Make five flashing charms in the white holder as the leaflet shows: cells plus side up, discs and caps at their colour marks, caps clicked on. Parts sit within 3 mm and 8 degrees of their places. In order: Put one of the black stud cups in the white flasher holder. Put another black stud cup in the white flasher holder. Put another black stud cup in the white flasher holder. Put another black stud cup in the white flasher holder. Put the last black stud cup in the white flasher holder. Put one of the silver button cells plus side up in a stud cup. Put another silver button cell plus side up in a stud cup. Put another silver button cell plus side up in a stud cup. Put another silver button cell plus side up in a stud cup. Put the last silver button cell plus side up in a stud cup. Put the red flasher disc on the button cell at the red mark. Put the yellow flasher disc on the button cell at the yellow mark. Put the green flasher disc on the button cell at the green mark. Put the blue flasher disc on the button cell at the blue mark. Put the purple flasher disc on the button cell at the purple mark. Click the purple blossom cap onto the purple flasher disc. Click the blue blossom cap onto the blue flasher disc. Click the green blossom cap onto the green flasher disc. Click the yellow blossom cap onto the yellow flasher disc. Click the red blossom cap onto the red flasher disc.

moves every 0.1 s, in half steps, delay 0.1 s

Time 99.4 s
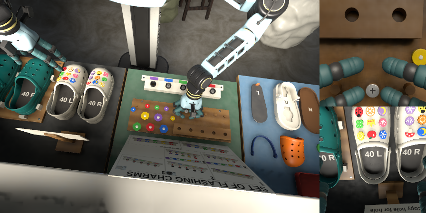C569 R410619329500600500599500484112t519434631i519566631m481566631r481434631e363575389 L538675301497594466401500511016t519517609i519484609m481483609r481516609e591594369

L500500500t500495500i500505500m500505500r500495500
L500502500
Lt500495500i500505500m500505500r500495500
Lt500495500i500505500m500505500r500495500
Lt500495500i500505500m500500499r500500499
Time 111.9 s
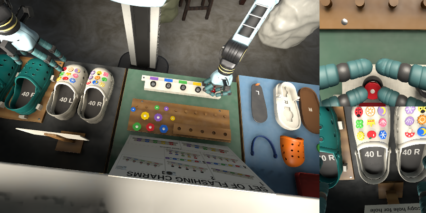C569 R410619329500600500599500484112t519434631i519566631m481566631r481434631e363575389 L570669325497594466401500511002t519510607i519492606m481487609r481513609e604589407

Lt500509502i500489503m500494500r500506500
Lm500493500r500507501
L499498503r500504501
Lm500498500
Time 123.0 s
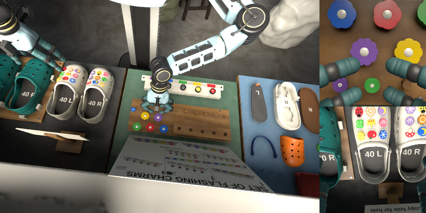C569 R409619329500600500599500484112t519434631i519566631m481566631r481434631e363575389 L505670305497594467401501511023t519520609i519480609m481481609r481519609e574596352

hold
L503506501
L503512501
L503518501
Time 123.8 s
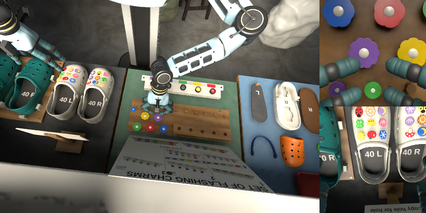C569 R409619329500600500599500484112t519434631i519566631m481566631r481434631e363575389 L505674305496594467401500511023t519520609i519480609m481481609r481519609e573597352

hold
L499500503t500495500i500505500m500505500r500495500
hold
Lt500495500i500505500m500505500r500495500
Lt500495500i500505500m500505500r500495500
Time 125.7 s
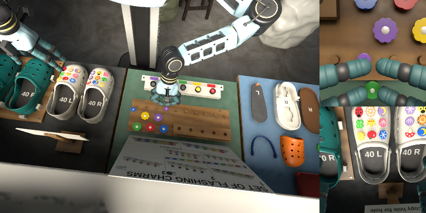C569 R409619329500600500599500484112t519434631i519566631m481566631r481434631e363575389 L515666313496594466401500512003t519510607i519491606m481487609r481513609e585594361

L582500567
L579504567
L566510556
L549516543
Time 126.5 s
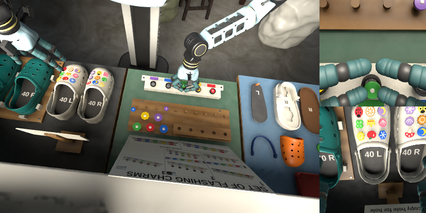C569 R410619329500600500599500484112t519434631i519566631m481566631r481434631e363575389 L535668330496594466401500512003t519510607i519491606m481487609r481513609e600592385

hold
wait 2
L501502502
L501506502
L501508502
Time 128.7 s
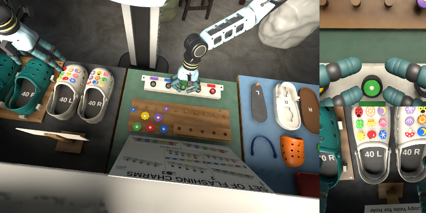C569 R410619329500600500599500484112t519434631i519566631m481566631r481434631e363575389 L535669330496594467401500511022t519519609i519481609m481481609r481519609e600592385

L498488501
L492478498
L455478480
L416486461e449504400
L384496446
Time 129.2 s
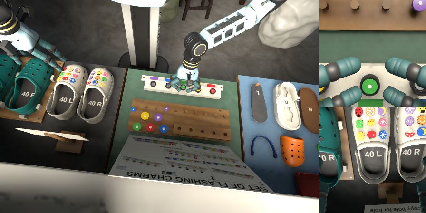C569 R410619329500600500599500484112t519434631i519566631m481566631r481434631e363575389 L533667329496594467401500511022t519519609i519481609m481481609r481519609e599592383

L375500442
L371500444
L371496444
L371498444
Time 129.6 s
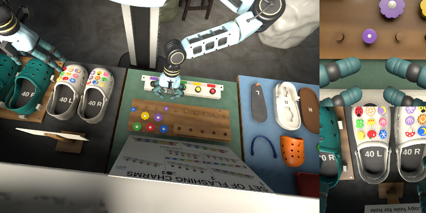C569 R409619329500600500599500484112t519434631i519566631m481566631r481434631e363575389 L513666319497594467401501511022t519519609i519481609m481481609r481519609e585594361

L373498443e379512423
L373504443e378510436
L378510445
L408522459
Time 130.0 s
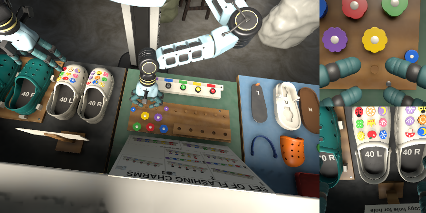C569 R409619329500600500599500484112t519434631i519566631m481566631r481434631e363575389 L492667309497595467401501511022t519519609i519481609m481481609r481519609e565596347

L442532477
L475526489497500502500
hold
hold
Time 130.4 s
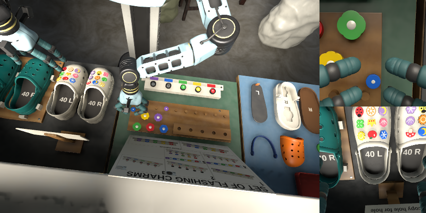C569 R409619329500600500599500484112t519434631i519566631m481566631r481434631e363575389 L479671303497594467401501511022t519519609i519481609m481481609r481519609e551599343

hold
hold
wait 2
L504500502
hold
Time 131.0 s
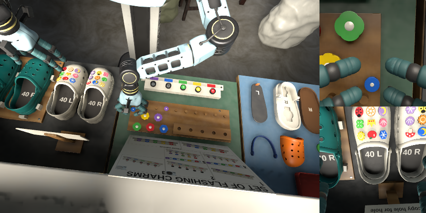C569 R409619329500600500599500484112t519434631i519566631m481566631r481434631e363575389 L479672303497594466401500511022t519519609i519481609m481481609r481519609e551599343

hold
hold
L501508502
L500518500
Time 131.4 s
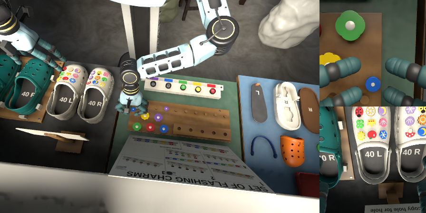C569 R409619329500600500599500484112t519434631i519566631m481566631r481434631e363575389 L479672303496594466401500511022t519519609i519481609m481481609r481519609e552599343

L501524502
L501522502
L501514502
hold
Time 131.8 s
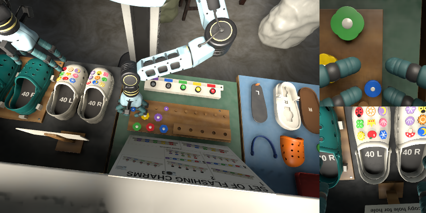C569 R409619329500600500599500484112t519434631i519566631m481566631r481434631e363575389 L479676303497594466401500511022t519519609i519481609m481481609r481519609e551601343

hold
hold
L501500502t500495500i500505500m500505500r500495500
hold
Lt500495500i500505500m500505500r500495500
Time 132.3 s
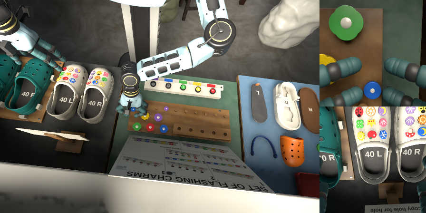C569 R409619329500600500599500484112t519434631i519566631m481566631r481434631e363575389 L479676303497594466401500511020t519518609i519482609m481482609r481519609e551601343

L501500502t500495500i500505500m500505500r500495500
Lt500495500i500505500m500505500r500495500
Lt500499500i500501500m500501500r500499500
Lt500499499i500502498m500503498r500497498
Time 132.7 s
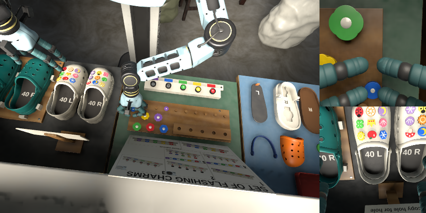C569 R409619329500600500599500484112t519434631i519566631m481566631r481434631e363575389 L479676303496594466401500511006t519511609i519489609m481487610r481513609e551601343

Lt500499498i500503497m500505497r500495497
Lm500505497r500495497
L501496502t500498499i500503498m500506497r500494497
L502478503
L509456507
L528442520i500501500
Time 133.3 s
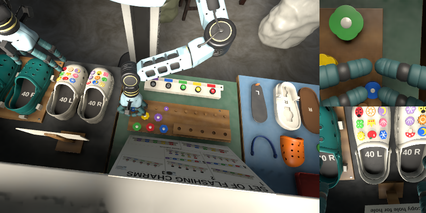C569 R409619329500600500599500484112t519434631i519566631m481566631r481434631e363575389 L479675303497594466401500511001t519509607i519492606m481487609r481513609e551601343

L550444537m500506496
L570462551
L583480560
L589494563
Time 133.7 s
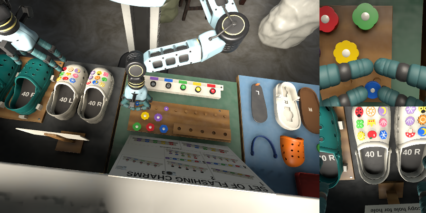C569 R409619329500600500599500484112t519434631i519566631m481566631r481434631e363575389 L485666308496594466401500511000t519509607i519493606m481487610r481513609e560597345

L590498565
L588500566
L588500566
L588502566
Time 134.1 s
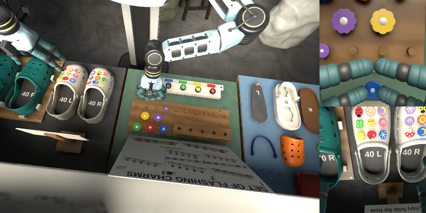C569 R409619329500600500599500484112t519434631i519566631m481566631r481434631e363575389 L500665318496594465401500511000t519509607i519493606m481487610r481513609e575595353

L587504564
L571510553
L551518539
L529516522
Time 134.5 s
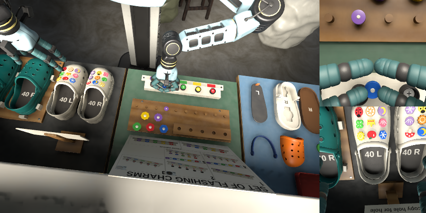C569 R410619329500600500599500484112t519434631i519566631m481566631r481434631e363575389 L514666329496594466401500511000t519509607i519493606m481487610r481513609e588594366

L513510511
hold
hold
hold
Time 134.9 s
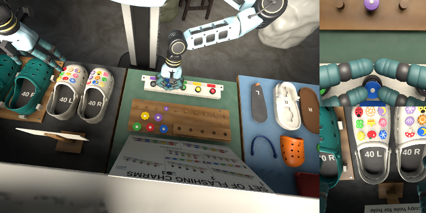C569 R409619329500600500599500484112t519434631i519566631m481566631r481434631e363575389 L518668331496594466401500511000t519509607i519493606m481487610r481513609e591595369

L500502504
L502504503
L502506503
L501506502
hold
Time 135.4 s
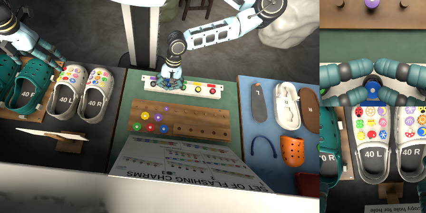C569 R409619329500600500599500484112t519434631i519566631m481566631r481434631e363575389 L518669332496594466401500511000t519509607i519493606m481487610r481513609e591595369

L499502503
hold
hold
hold
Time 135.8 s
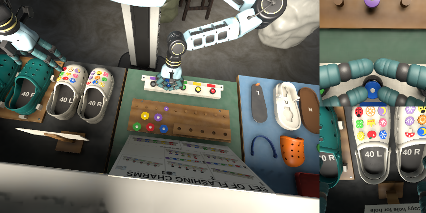C569 R409619329500600500599500484112t519434631i519566631m481566631r481434631e363575389 L518669332496594466401500511000t519509607i519493606m481487610r481513609e591595369

hold
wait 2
L498498501t500501500i500499501m500505497r500495497
L498496501t500505501i500494502m500500498r500500498
Lt500509501i500490502m500495499r500505499
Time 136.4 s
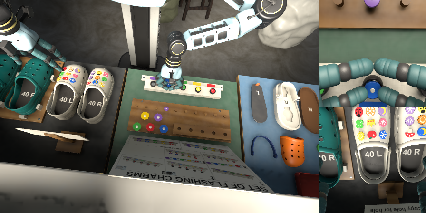C569 R409619329500600500599500484112t519434631i519566631m481566631r481434631e363575389 L518669332496594466401500511000t519509607i519493606m481487610r481513609e591595369

Lt500509502i500489502m500493500r500506500
Lt500506501
hold
Lm500499500
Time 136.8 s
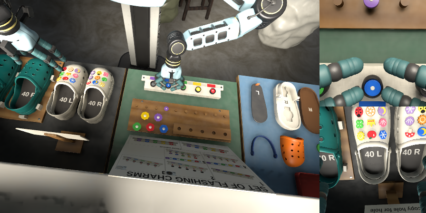C569 R409619329500600500599500484112t519434631i519566631m481566631r481434631e363575389 L518669332496594466401500511020t519518609i519482609m481482609r481518609e591595369

L501496502r500501500
L500486500
L501476495
L498478469e489486486
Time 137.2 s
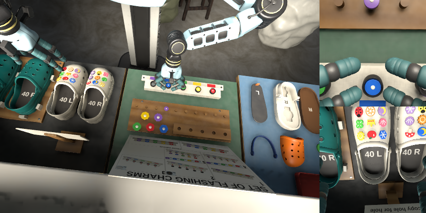C569 R409619329500600500599500484112t519434631i519566631m481566631r481434631e363575389 L518668331496594466401500511022t519519609i519481609m481481609r481519609e591595369

L495488438
L491496415
L490500406
L490500406
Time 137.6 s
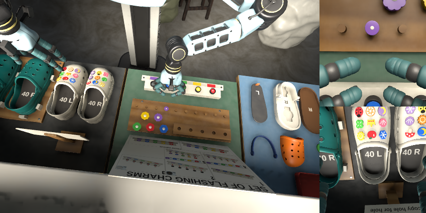C569 R409619329500600500599500484112t519434631i519566631m481566631r481434631e363575389 L517666321497594467401500511022t519519609i519481609m481481609r481519609e589593366

L492504409
L495516429
L497524448
L498522473
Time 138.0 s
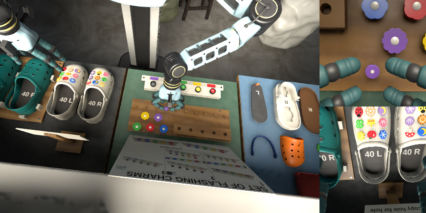C569 R409619329500600500599500484112t519434631i519566631m481566631r481434631e363575389 L516668306497594467401500511022t519519609i519481609m481481609r481519609e583594360

hold
hold
hold
L501506502
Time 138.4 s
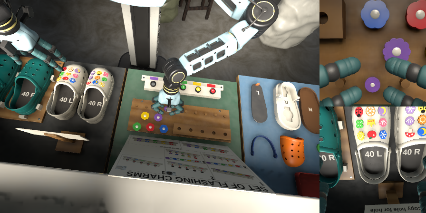C569 R409619329500600500599500484112t519434631i519566631m481566631r481434631e363575389 L516670304496594467401500511022t519519609i519481609m481481609r481519609e581595358

L500514500
L500520500
L500520500
L499514503
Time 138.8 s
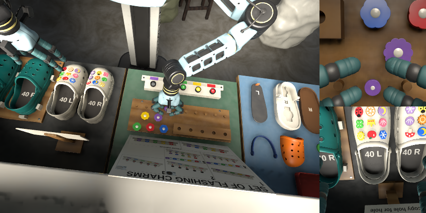C569 R409619329500600500599500484112t519434631i519566631m481566631r481434631e363575389 L516673304497594466401500511022t519519609i519481609m481481609r481519609e581596358

hold
hold
hold
L501500502t500495500i500505500m500505500r500495500
hold
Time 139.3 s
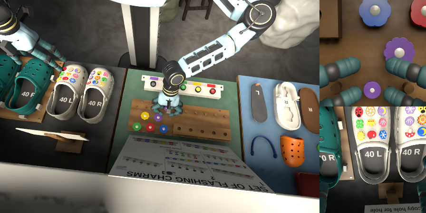C569 R409619329500600500599500484112t519434631i519566631m481566631r481434631e363575389 L515674304496594466401500511022t519519609i519481609m481481609r481519609e580596358

Lt500495500i500505500m500505500r500495500
Lt500495500i500505500m500505500r500495500
Lt500495500i500505500m500505500r500495500
Lt500499499i500501499m500501499r500499499
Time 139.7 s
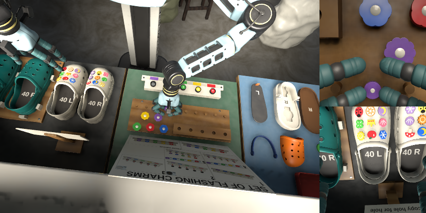C569 R409619329500600500599500484112t519434631i519566631m481566631r481434631e363575389 L516674304496594466401500511012t519514609i519485609m481485609r481515609e580596358

Lt500499498i500502498m500504497r500496497
Lt500499498i500503497m500505496r500495496
Lt500498499
L501496502
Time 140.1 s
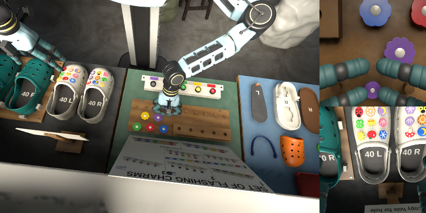C569 R409619329500600500599500484112t519434631i519566631m481566631r481434631e363575389 L516674304496594466401500511004t519510607i519490607m481487609r481513609e580596358

L499480503i500501500
L495460510e505480501
L482450536
L467456566
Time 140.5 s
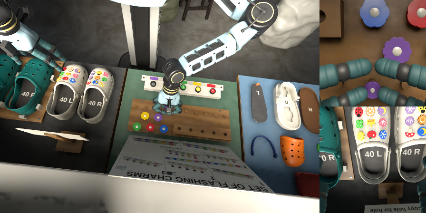C569 R409619329500600500599500484112t519434631i519566631m481566631r481434631e363575389 L515671304496594466401500511002t519509607i519491606m481487609r481513609e581595358

L456472589
L450486600
L448498604
L448504601
